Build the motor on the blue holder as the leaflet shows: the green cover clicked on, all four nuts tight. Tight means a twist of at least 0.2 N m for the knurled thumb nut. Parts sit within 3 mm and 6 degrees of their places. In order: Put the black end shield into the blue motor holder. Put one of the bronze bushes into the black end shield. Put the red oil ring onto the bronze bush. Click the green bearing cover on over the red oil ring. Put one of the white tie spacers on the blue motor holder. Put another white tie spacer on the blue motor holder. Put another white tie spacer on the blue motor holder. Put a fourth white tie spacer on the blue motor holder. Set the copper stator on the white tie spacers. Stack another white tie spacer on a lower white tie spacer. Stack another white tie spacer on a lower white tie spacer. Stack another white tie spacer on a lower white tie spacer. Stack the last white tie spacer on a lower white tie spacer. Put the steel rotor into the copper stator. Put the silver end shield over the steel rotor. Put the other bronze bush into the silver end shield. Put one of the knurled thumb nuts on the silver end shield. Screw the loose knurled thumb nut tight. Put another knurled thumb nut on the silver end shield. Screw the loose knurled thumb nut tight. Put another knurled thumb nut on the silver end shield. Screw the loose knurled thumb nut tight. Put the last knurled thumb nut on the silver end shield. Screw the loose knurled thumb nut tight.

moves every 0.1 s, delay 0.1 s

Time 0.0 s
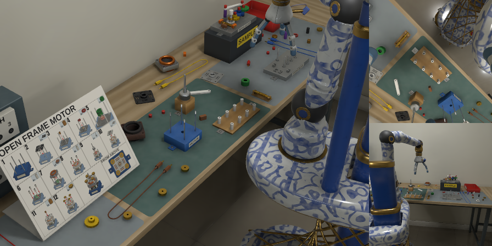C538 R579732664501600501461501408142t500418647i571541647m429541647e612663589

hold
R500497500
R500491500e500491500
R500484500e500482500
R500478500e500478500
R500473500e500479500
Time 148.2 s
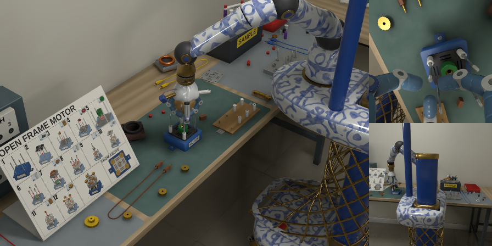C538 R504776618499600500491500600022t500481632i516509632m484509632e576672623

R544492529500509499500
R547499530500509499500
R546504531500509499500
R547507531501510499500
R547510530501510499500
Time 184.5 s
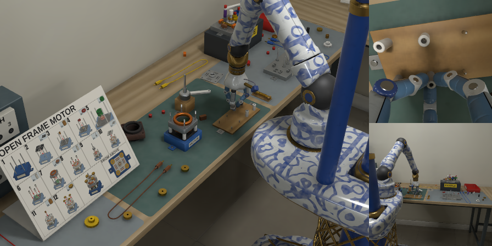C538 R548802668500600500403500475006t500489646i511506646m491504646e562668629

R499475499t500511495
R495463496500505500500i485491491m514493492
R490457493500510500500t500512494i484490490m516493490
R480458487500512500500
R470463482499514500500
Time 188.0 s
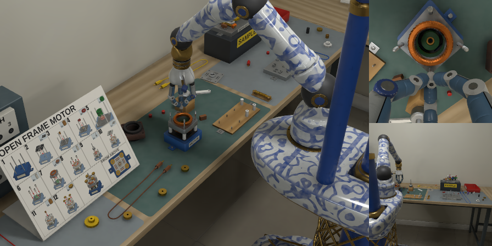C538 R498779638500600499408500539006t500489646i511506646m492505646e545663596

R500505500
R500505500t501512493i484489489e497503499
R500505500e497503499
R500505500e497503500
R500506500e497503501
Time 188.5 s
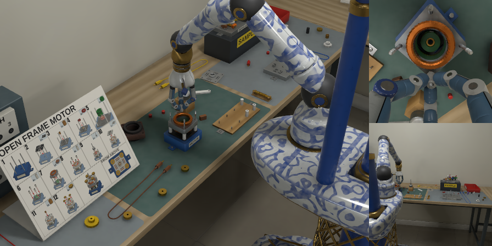C538 R498781638500600499408500539006t500489646i511506646m492505646e544665596

R500506500e497502501
R500505500e498502501
Re499501501
hold
hold
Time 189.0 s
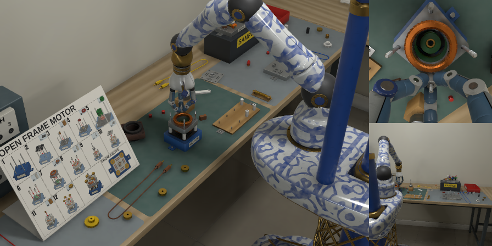C538 R498783638500600499408500539006t500489646i511506646m492505646e543665597

hold
Rt500506497i491495495m508497496
R500499500t500499500i499500500m501500500
Ri501500500m499500500
R500499500t500499500i501500500m499501500
Rt500498499i502501499m498501499
R500496500m498501499
R500483500t500494500i505503500m494504500
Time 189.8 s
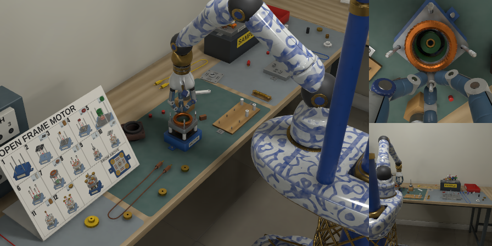C538 R498783638500600499408500539011t500486646i514507646m490506646e543665597

R503471501500499500500t500495501i503502501
R516471506500496500500
R531478511500493500500i500501500
R542488514500490500500
R546495515500489500500t500499500m499500500
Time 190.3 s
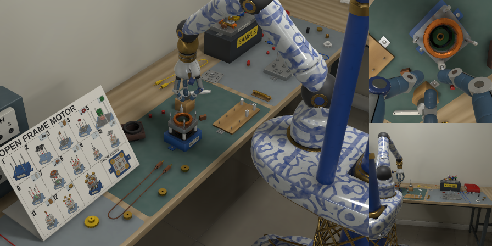C538 R508770641499600499405499532022t500481646i517509647m484510646e555656597

R547501517500490499500
R548504517500490499500
R548506517501489499500
R547507517501489500500
R546510516500490500500
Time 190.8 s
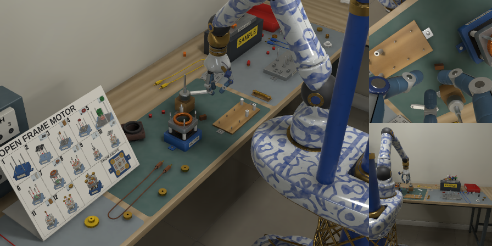C538 R534772650499600500401499512023t500480646i517510646m483509646e567651603

R545514516500490499500
R543519516501489499500
R539524514501490499500
R528530510501492499500e497512524
R515532506501494500500e493515523
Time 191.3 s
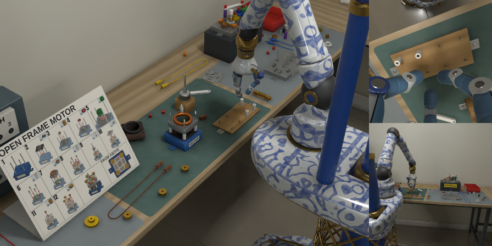C538 R557782658500600500400500493023t500480646i517510646m483509646e571654614

R506521502500496500500
hold
hold
hold
R500516500i501500500
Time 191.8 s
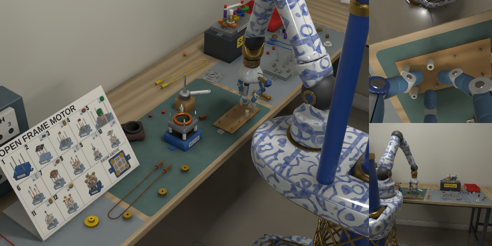C538 R559789659500600500401499488023t500480646i517510646m483509646e570656618

R500530500
R500529501
R500521500501500500500
R500511499
hold
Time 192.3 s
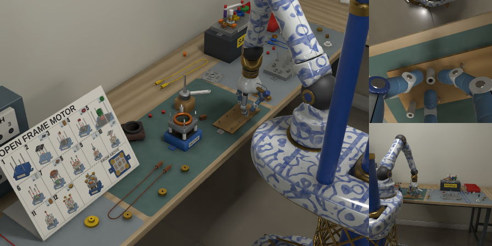C538 R559801659500600500401500488023t500480646i517510646m483509646e567663627

hold
hold
Rt500504500i496498500m504498500
hold
Rt500504500i496498500
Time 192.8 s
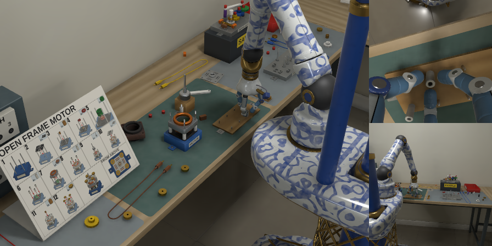C538 R559802659500600500401500488020t500482646i516509647m485509646e567664627

Rt500504500i496498500m504498500
Rt500504500i496498500m504498500
Rt500504500i496498500m504498500
Rt500501500i495497500m504498500
Ri498499499m501499500
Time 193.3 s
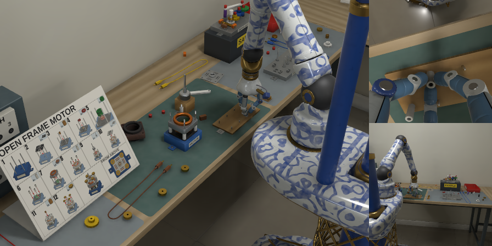C538 R559802659500600500401500488009t500487647i511507648m490506647e567664627

Rt500506497i492495495m507496496
Rt500511494i487492491m513493491
Rt500514493i484490489m516491489
hold
R500494500t500508496i489493493m510496495
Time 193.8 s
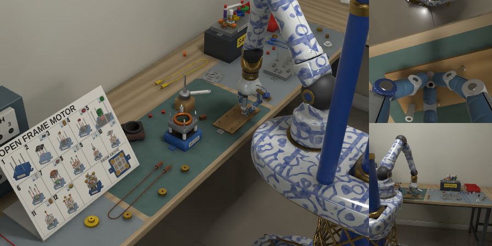C538 R559802659500600500401500488006t500489646i510506646m491504645e567664627

R500482500
R497470499500497500500
R492461499500492500500t500509496i488493493m511495494
R482459499500487500500t500510495i486492492m512494493
R470463497500484499500t500511494i485491490m514494491
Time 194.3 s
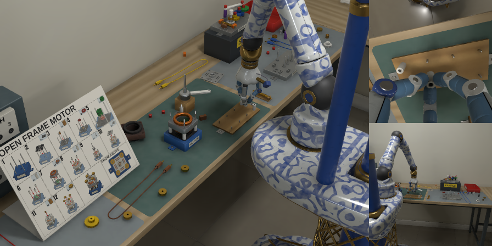C538 R555785659499600501403499477007t500489646i510506646m491505646e571654615

R461470495499483499500t500512494i484490490m515493491
R456476493499483500500
R455480490500483500500
R453483486500483500500t500510495i486491491m512495493
R453487483500483500500t500508496i488492493m511496495
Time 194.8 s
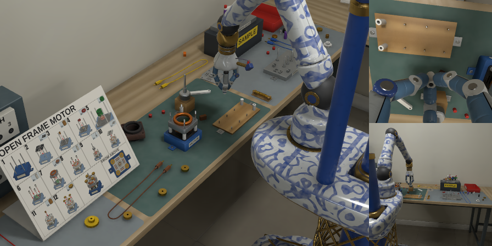C538 R531772654500600500415500447006t500489646i510506646m491504646e567652607

R455489481500483500500t500510495i487491491m512495493
R455490478500483500500t500508496i488492493m511496494e485504490
R456492475500483501500i489492493m510496494e484505490
R457494473499483501500
R459495471499483500500
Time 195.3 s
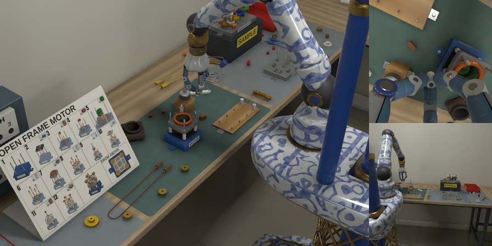C538 R507767641500600500437500423007t500489646i511506646m491505646e559655602

R461497469500484500500i488492493m511496495
R462499467500484501500m510497495
R470504472500486501500
R481510482500490501500
R490511490500495501500m511496494
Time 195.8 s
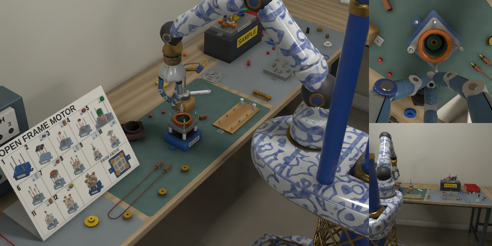C538 R490768627500600500458500409007t500489646i511506646m491505646e552658599

R497506496
hold
hold
hold
R500501501499500500500
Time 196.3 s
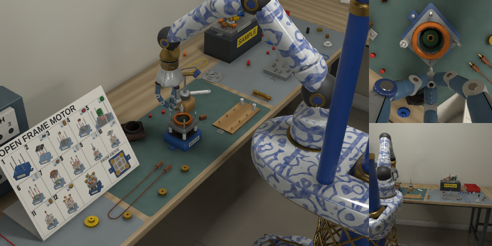C538 R489770625500600500461500408007t500489646i511506646m491505646e550660599

R499503501498500500500
R499504501498500499500
R499505500
R499505500
R500505500
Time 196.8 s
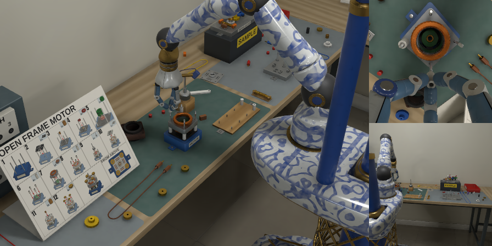C538 R488773626501600498461498408007t500489646i511506646m491505646e549662600

R500505500
R500505500
R500505500
R500505500m510497495
R500505500
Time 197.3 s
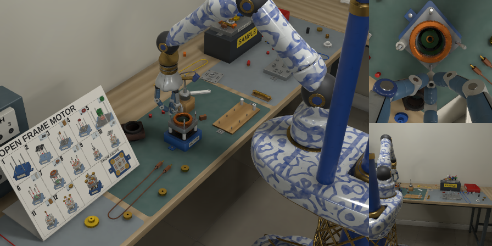C538 R488776626501600498461498408007t500489646i511506646m491505646e547663601

R500505500
R500505500
R500505500
R500505500
R500505500
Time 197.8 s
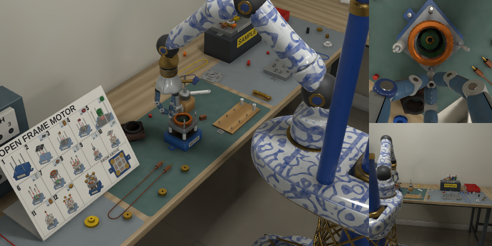C538 R488779626501600498461498408007t500489646i511506646m491505646e546664601

R500506500
R500506500
R500505501
R500505501
R500505500
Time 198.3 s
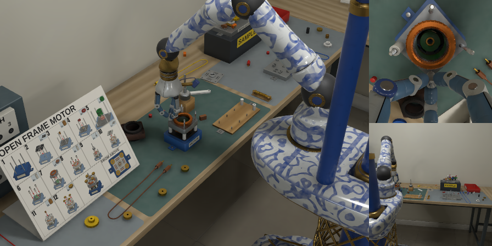C538 R488782626501600498461498408007t500489646i511506647m491506646e545666602

R500505500i486491491m511495494
R500504500
Rt501509495
Rt501510495i485491491m512495494
Rt501511494i484490489m514494492
Rt501511494i483489489
Rt500506497i491494495m507497496
R500500500t500499500i500500501m500500501
Ri501500500m499501500
R500499500t500498500i501501500m499501500
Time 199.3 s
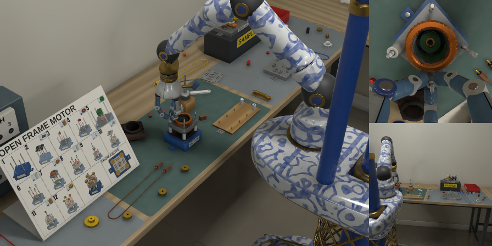C538 R488783626501600498461498408010t500487646i512507647m490506646e544666602

Rt500498500i501501499m498501499
R500499500t500497500i502501500m498501500
R500489500t500495500i504502499m495503500
R500473500i504502500m495503501
R510468507500501500500
R526476519500504500500t500498500e521483500
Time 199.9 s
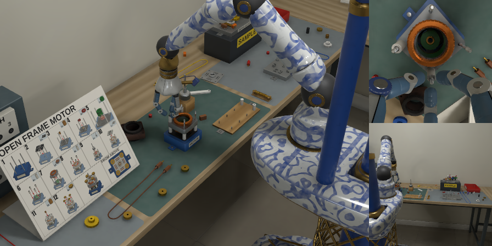C538 R488775626500600498461498408020t500482646i516509646m485509646e549661601

R537486529500506500500m499501500e523485504
R542493532500507500500t500499501e522488508
R543498533500507499500m499500500e520491509
R544500534500507499500e518493510
R543502533500507499500
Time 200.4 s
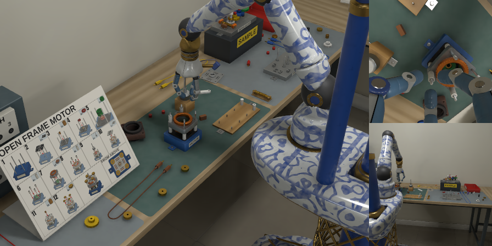C538 R510770642500600498450499413023t500480647i517510647m484510646e561655605

R543504533500507499500
R543505533501507500500
R543506533501506500500
R544509533501507499500
R542511533501507499500
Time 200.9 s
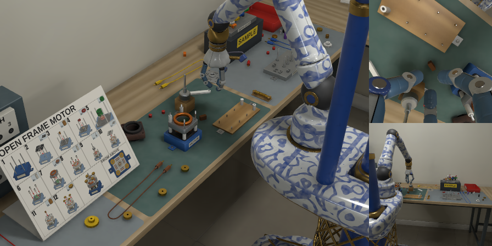C538 R534773660500600499439499420023t500480647i517510647m483509646e569654613

R541514532501507500500
R540519531501507500500
R533526525501506500500
R522533518501505500500
R511527509
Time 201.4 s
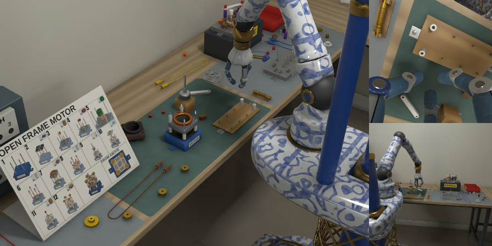C538 R553782675499600500431499428023t500480647i517510647m483509646e573659624

R504513503
R501503500
hold
hold
R500515500500501499500
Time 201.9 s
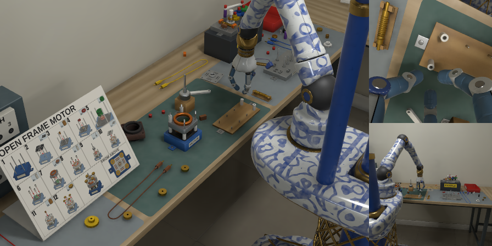C538 R556790678500600500429500430023t500480647i517510647m483509646e572663629

R500529500
R499530501500500500500e491517515
R500521500e493513511
R501511499
hold
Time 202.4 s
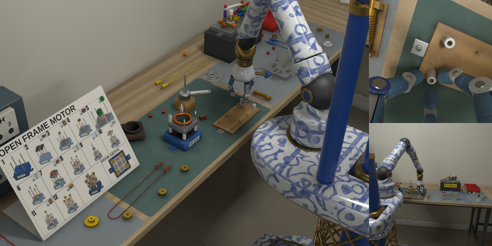C538 R556802677500600500429500430023t500480647i517510647m483509646e569670635

R500500500
hold
Rt500504500i498499500m502499500
Rt500506500i496498500m504498500
Rt500506500i496498500m504498500
Rt500506500i496498500m504498500
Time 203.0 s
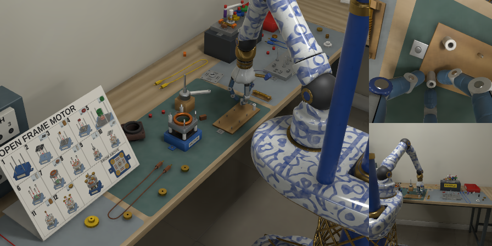C538 R556802677500600500429500430017t500485647i515508647m485508647e569670635

Rt500506500i496497500m504498500
Rt500506500i496497500m504498500
Rt500501500i499500500m505497500
Rt500505497i495497497m504497497
Rt500510494i488494493m510494493
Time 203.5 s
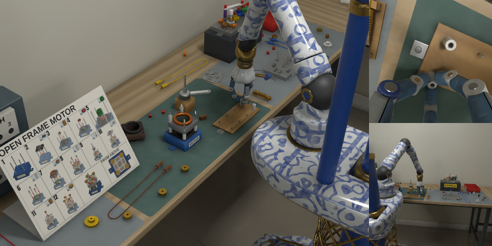C538 R556802678500600500429500430009t500489648i512507648m489506648e569670635

Rt500511494i487492492m511494492
R500498500
R500487500m511494494
R499475499i488493493
R495465494500501500500
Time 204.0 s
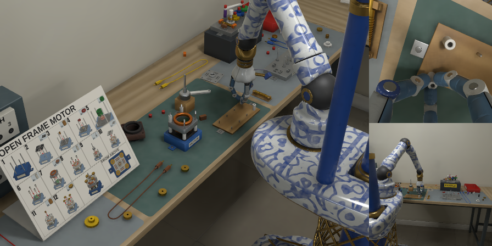C538 R556798678500600500429500430007t500491647i511507646m490506646e570666632

R490459488i487492493
R482462479499502500500t500511494i486491491m513493492
R475468472499502500500t500512493i485490490m515492491
R470475467499502500500t500513493i484490490m516492490
R468479464499502500500
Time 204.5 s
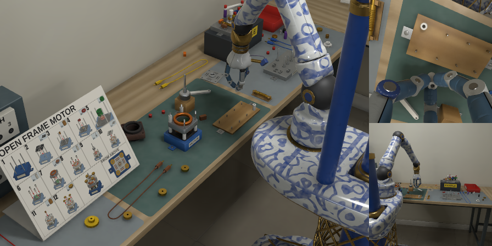C538 R547779667500600501426500432006t500491646i511507646m490506646e571654615

R467483463500502500500
R467486463500502500500e493493473
R467488463499502500500
R466489463499502500500t500510495i486491492m513493493
R466491463499502500500t500512494i485490491m515492491
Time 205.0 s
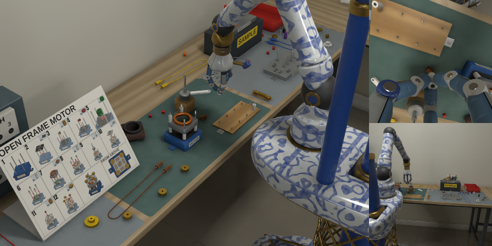C538 R528770647500600501424500435006t500491646i511507646m490506646e568650601

R466493462499502500500t500510495i486491492m513493493
R466494461499502500500t500509495i488492492m512494493
R466495462500502500500t500510494i486491491m513493492
R466497463500502500500t500509495i488492492m512494493
R468500464t500509496i489493494m511495494
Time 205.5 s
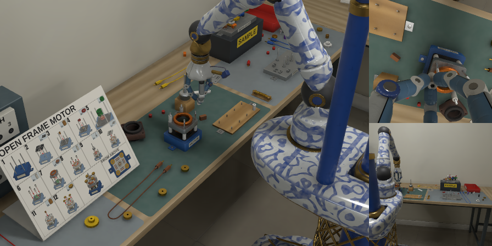C538 R510767626500600501421501438006t500491646i511506646m490506646e562651593

R476507474499501501500i488493493m512494493
R486512485499501501500m511495494
R494509494
R499503498
hold
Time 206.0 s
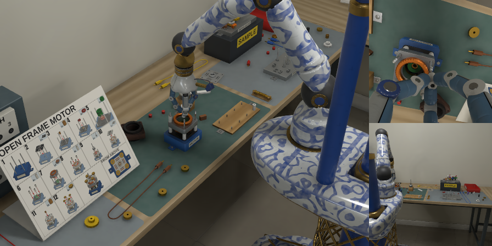C538 R500770616500600500420500440007t500491647i511506646m490506646e557654591

hold
R500500501
hold
hold
R500500501
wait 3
R501501500
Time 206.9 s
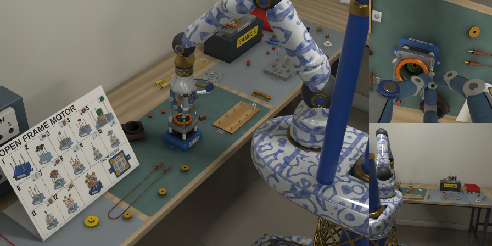C538 R500771616500600500420500440007t500491647i511506646m490506646e557654591

R501503501
R501504501500500501500
R501505501
R501505500
R500505500
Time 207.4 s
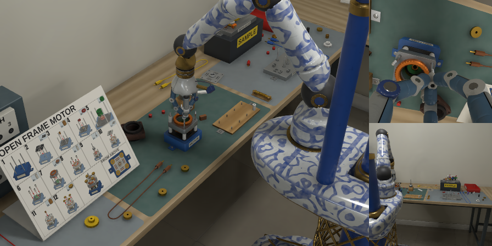C538 R501773616499600500420499440007t500491647i511506646m490506646e556654592

R500505500
R500505500e496502498
R500505500e496502498
R500505500e496502500
R500505500e497502501
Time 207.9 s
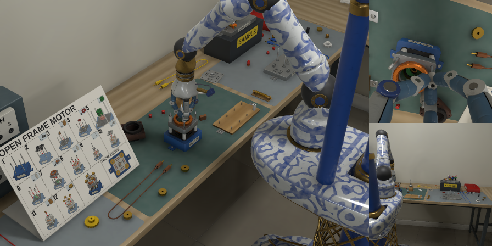C538 R501776616499600500420499440006t500491647i511507646m490506646e554655592

R500505500e497503501
R500505501e497503501
R500505501
R500505500
R500506500t500510494i486491492m512494493
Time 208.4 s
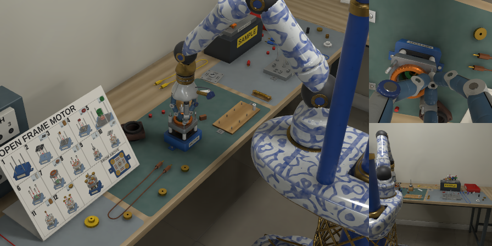C538 R501779616499600500420499440007t500491647i511507646m490506646e553656592

R500506500t500511494i486491491m513493492
R499505501
R499505501t500509495i488492493m511495494
R500505500
R500505500t500510495i486492492m512494494
